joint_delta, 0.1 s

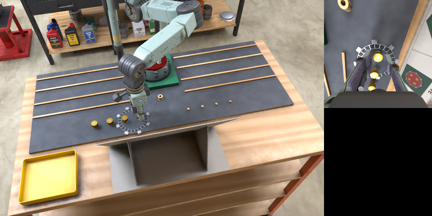R joints -35 110 91 86 70 91 29, 775 -94 54, 0 0 -100, 98 17 0, 31. Torso joints 562. Base. Camera 1438 -110 926, -60 10 -79, 20 98 -3

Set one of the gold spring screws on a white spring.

R499495504504505494499500 B500500500
